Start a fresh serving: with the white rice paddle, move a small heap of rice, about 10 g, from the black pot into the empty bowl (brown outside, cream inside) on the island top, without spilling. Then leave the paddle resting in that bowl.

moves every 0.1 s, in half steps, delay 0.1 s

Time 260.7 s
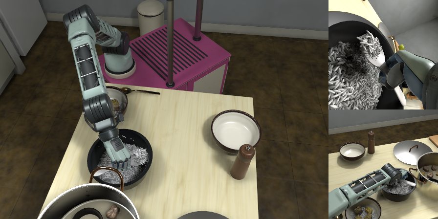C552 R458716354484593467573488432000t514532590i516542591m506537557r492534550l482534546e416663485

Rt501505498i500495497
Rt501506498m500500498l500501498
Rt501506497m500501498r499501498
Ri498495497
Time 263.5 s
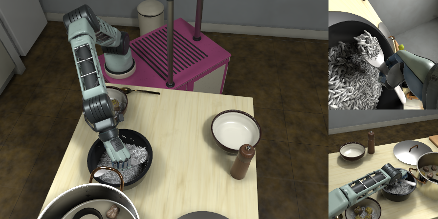C552 R458716354484593467573488432000t514532590i517542591m506537557r491535551l482534546e416663485

hold
hold
hold
hold
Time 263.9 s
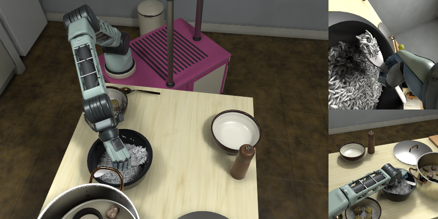C552 R458716354484593467573489432000t514532590i517542591m506537557r491535551l482534546e416663485

hold
hold
hold
hold
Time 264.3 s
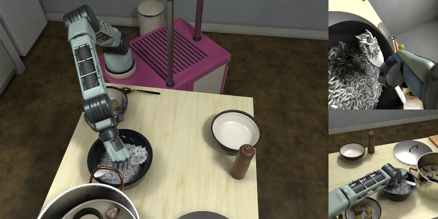C552 R458716354484593467573489432000t514532590i517542591m506537557r491535551l482534546e416663485

hold
hold
Rt500501499
hold
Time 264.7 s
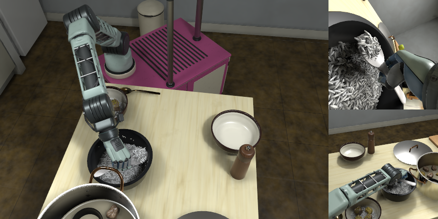C552 R458716354484593467573489432000t514532590i517542591m506537557r491535551l482534546e416663485

hold
hold
R497496503502502510500t501502500
R493496505504506520500
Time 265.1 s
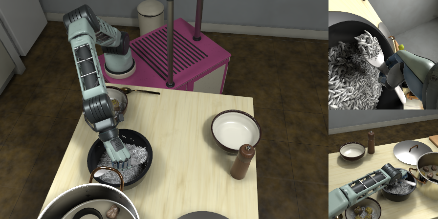C552 R458716354484593467573488432000t514532589i517542591m506537557r491535551l482534546e416663485

R494494507503508527500i500498499
R492496508503508531500
R492496508506508533500t500503499i500497499
R492496508506508533500t501506497i501495497r500500499
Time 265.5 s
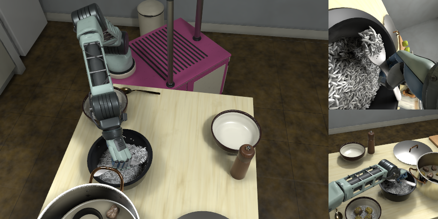C552 R455716355466589471570504429000t514532590i516542591m506537557r491535551l482534546e425662486

R492496508506506533500t501507497i501494496m500500498r500501498l500501499
R494496507506504534500l501501498
R496496506508502534500m500500498r500501498
R498496505510500533500m500500498r500501498l500501498
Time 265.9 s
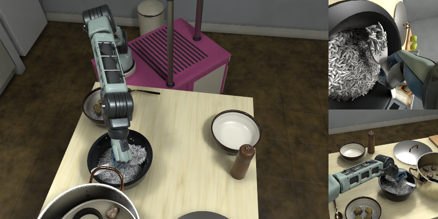C552 R453715356443579477563524426000t514533590i518541591m506537555r491536549l482534545e435663485

R498496505510498533500t501504498i499496497m500500498
R501496506510498533500t501501499i499498499m500500499r500500499
R498498505510498533500t501501499i500499499m500500501r500499501l501499501
R498496505510498533500t501501499m499500503r500499502l501499502
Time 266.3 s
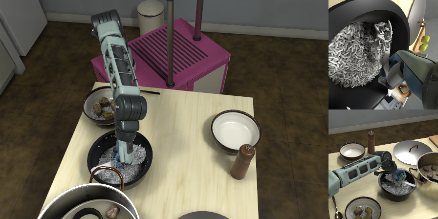C552 R452714357425564482555545430000t514533590i516541591m506537553r491536548l481535543e442666482

R498496505510500533500r500499502
R499498507510500533500r500499502l500499502
R498498505510498528500m500500501
R498498505508498523500
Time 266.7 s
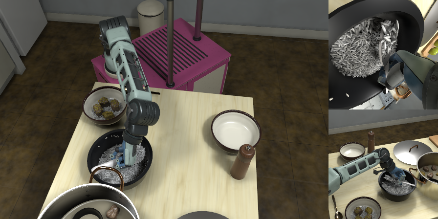C552 R451714358412545486543562435000t514533590i517542591m505537556r492535550l482534545e449671479

R500496504504500514500
Rm500500501
hold
hold
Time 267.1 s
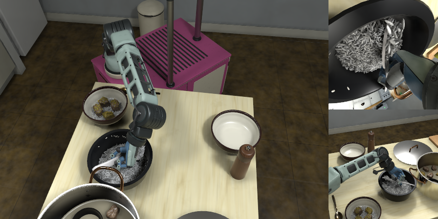C552 R450713358408536487536569437000t514533590i517542591m505537557r492535551l482533546e452673478

hold
hold
hold
hold
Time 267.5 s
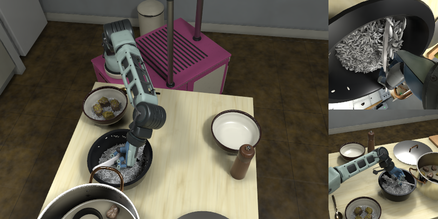C552 R450713358408536487536569437000t514533590i517542591m505537557r492535551l482533546e452673478

hold
hold
hold
hold
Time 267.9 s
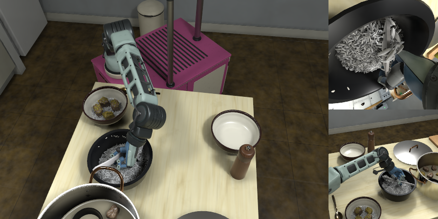C552 R450713358408536487536569437000t514533590i517542591m505537557r492535551l482533546e452673478

hold
hold
hold
hold
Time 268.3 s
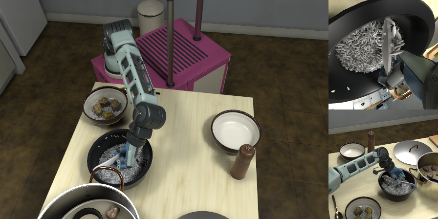C552 R450713358408536487536569437000t514533590i517542591m505537557r492535551l482533546e452673478

hold
hold
Ri500498499
hold
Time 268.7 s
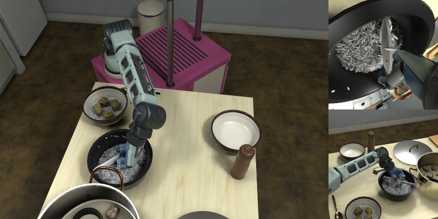C552 R450713358408536487536569437000t514533590i517542591m505537557r492535551l482533546e452673478

hold
hold
hold
Ri500498499
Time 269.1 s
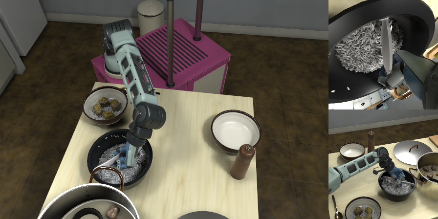C552 R450713358408536487536569437000t514533590i517542591m505537557r492535551l482533546e452673478

hold
hold
hold
hold
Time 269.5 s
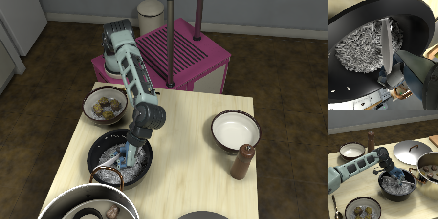C552 R450713358408536487536569437000t514532590i517542591m505537557r492535551l482533546e452673478

hold
hold
hold
Ri500499499
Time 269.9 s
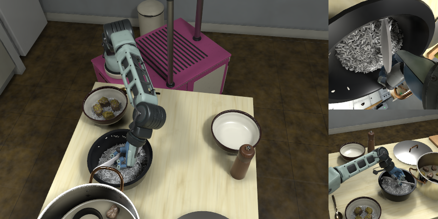C552 R450713358408536487536569437000t514532590i517542591m505537557r492535551l482533546e452673478

hold
hold
hold
hold
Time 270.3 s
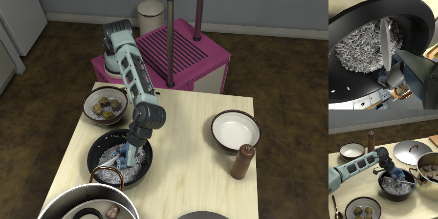C552 R450713358408536487536569437000t514533590i516542591m505537557r492535551l482533546e452673478

hold
hold
hold
hold
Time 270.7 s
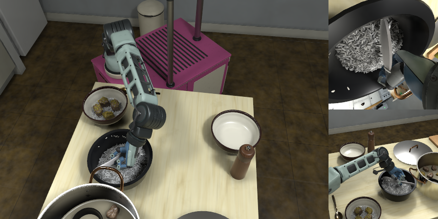C552 R450713358408536487536569437000t514533590i516542591m505537557r492535551l482533546e452673478

Rt501505498i501495497
Rt501507497i501494496m500500498r500501498l500501499
Rt501506497l501501498
Rm500500498
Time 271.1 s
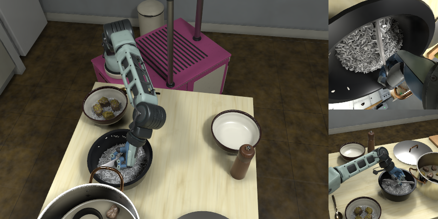C552 R450713358408536487536569437000t514533590i517542591m505537557r492535551l482533546e452673478

Rm500500498r500501498l500501498
Rm500500498
Rt500501499i499498499m500500498r500501498
Rm501500500r500499500l500500501
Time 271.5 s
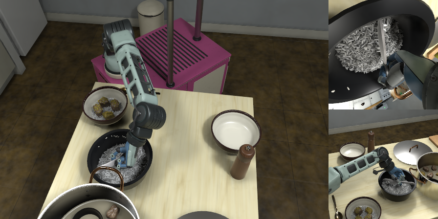C552 R450713358408536487536569437000t514533590i518542591m505537554r492536548l482535543e452673478

Rm500500502r500499502l501499502
Rm500500503
Rr500499502l501499502
Rm500500502
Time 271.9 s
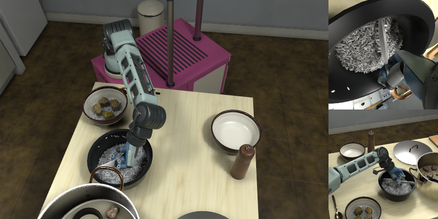C552 R450713358408536487536569437000t514533590i516542591m505537555r492535549l482534545e452673478

Rr500500501
Ri501499499
hold
hold
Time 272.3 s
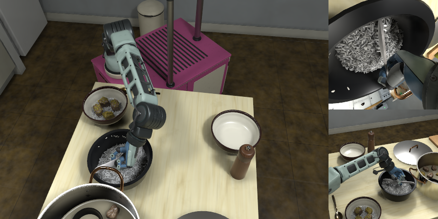C552 R450713358408536487536569437000t514533590i516542591m505537557r492535550l482534546e452673478

Rt501501500i500498499
Rt501502500
hold
hold
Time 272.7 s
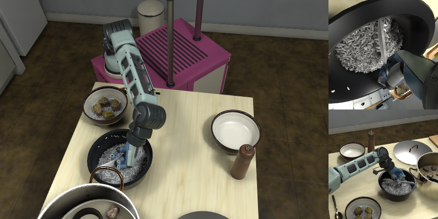C552 R450713358408536487536569437000t514532590i517542591m505537557r492535550l482534546e452673478

hold
hold
hold
hold
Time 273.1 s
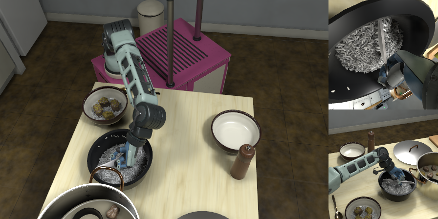C552 R450713358408536487536569437000t514533590i517542591m505537557r492535550l482534546e452673478

hold
hold
Rt500501499
hold
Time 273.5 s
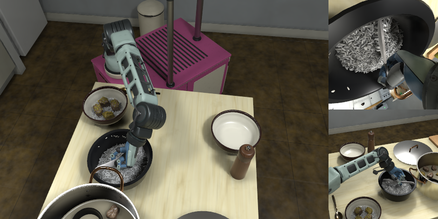C552 R450713358408536487536569437000t514533590i517542591m505537557r492535550l482534546e452673478

hold
hold
hold
hold
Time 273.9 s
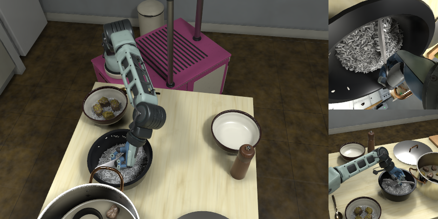C552 R450713358408536487536569437000t514532590i517542591m505537557r492535550l482534546e452673478

R495496502491502495500
R488492503483504490500t501502500i500498499
R485488505478506485500
R485490505475508483500
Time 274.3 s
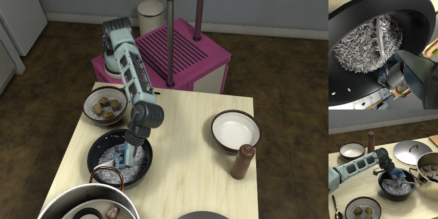C552 R449713358409538486537564433000t514532590i517542591m505537557r492535550l482534546e451671480

R485490505474508481500t501502499
R485490505474506481500
R485490505472506482500
R485490505474508481500
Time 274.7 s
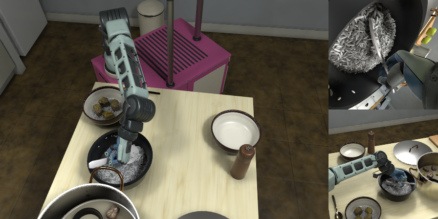C552 R446712358413546484540547421000t514533590i516542591m505537557r492535550l482534546e448664486

R485492505478508479500
R486496504481508478500
R489502505484508474500
R490502507487506471500t500501499
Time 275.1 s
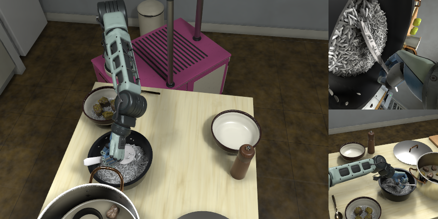C552 R443712358421557479540524412000t514533590i516542591m505537557r492535550l482534546e446659491

R490504507489506470500
R490506507489506470500
R490504507489506470500i500499499
R489504505489506470500
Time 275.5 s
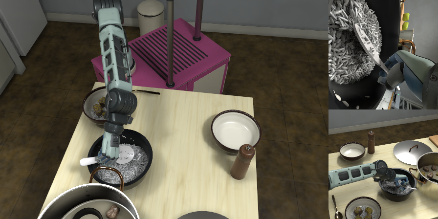C552 R441714359434572477539506408000t514532590i516542591m505537556r492535550l482534546e442656495

R489504505491506474500
R493502505493506479500
R495500504496504486500
Rt501502500i501498499
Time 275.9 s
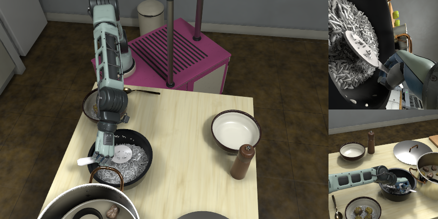C552 R439715360448582475534493406000t514532590i516542591m505537556r492535550l482534546e439654497

hold
hold
hold
Ri500498498
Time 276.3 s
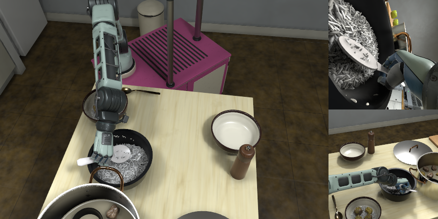C552 R439716360450583475533491406000t514533590i517542592m505537556r492535550l482534546e438653497

hold
hold
hold
hold
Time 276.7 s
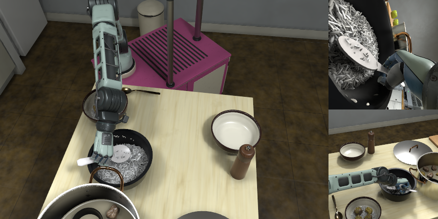C552 R439716360450583475533491406000t514533590i517542591m505537556r492535550l482534546e438653497

hold
hold
hold
hold
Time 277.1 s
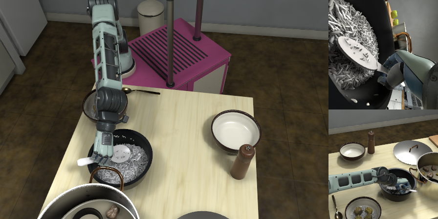C552 R439716360450583475533491406000t514533590i517542591m505537556r492535550l482534546e438653497

hold
hold
hold
hold
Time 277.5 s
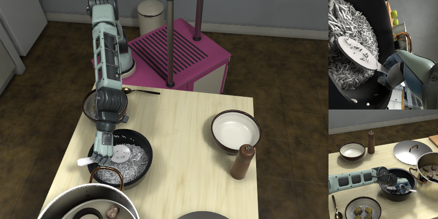C552 R439716360450583475533491406000t514533590i517542591m505537556r492535550l482534546e438653497

hold
hold
hold
hold
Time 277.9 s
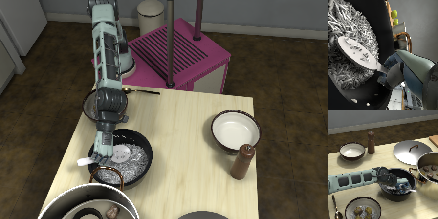C552 R439716360450583475533491406000t514533590i517542591m505537556r492535550l482534546e438653497

Ri500498499
Rt501507496i501494496m500500501r500500501
Rt502514491i502487490m500500501r499500500
Rt503519486i504483485m500500499r500500499l500500499
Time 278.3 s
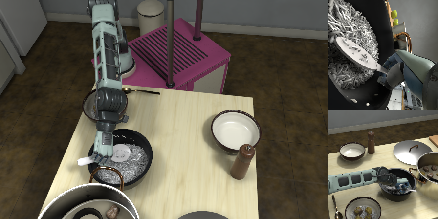C552 R439716360450583475533491406000t514533590i516542591m505537557r492535551l482534546e438653497

Ri504483486m500500498r500500498l500500498
Rm500500498
Rm500500498r500501498l500501498
Rt503518488i503485487m500500498r500501498
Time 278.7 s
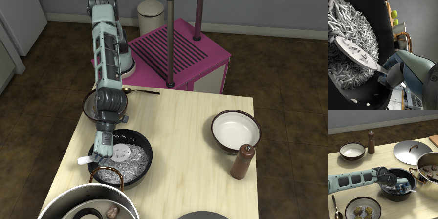C552 R439716360450583475533491406000t514533590i516541591m506537555r492535549l482534544e438653497

Rt504519486i504484485m500500498
Rm500501498l500501499
hold
hold
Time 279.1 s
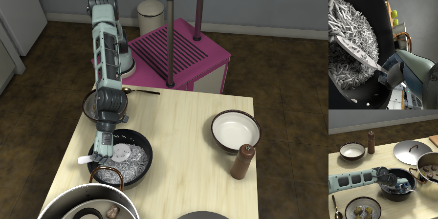C552 R439716360450583474533491406000t514534590i516541591m506538553r492536547l482535543e438653497

hold
hold
hold
hold
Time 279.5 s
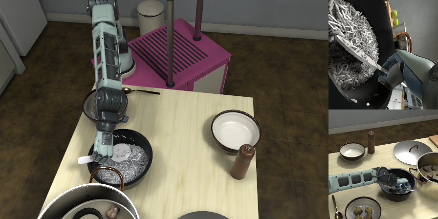C552 R439716360450583474533491406000t514534590i516541591m506538552r492536547l482535542e438653497

hold
hold
hold
hold
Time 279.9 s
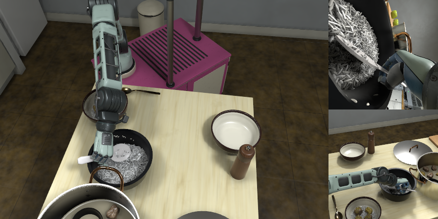C552 R439716360450583474533491406000t514534590i516541591m506538552r492536547l482535542e438653497

hold
R504500505500494500500t503517488i503485487
R508502508499490498500t503514491i503487490
R508502508498488496500t502512493i502489492
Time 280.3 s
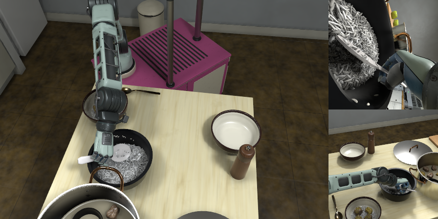C552 R439716360450583474535491407000t514534590i516541591m506538552r492536547l482535542e437653497

R508504509498488496500t502511494i502491493
R510504509500488496500t502509494i502492494
R510504509500488496500t502509495i502493495
R510506509498488496500t502508495i502493495
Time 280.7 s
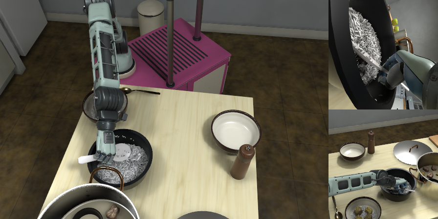C552 R441717361454584469542490410000t514534590i516541591m506538552r492536547l482535542e434652499

R512508508499490498500t501507496
R512508508499492498500i501494496
R512508508499492498500
R510506509499494498500t501502499i501498499r499501499
